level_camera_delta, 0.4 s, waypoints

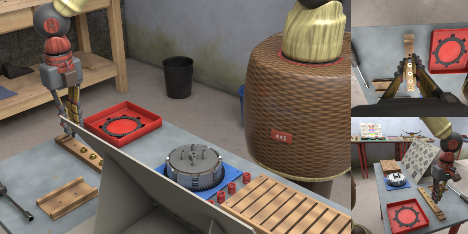R -291 539 938, 1 100 0, 70 -1 71, 13. Camera 620, -2 49 87, 100 3 0

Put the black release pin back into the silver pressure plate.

R569467472500500500494
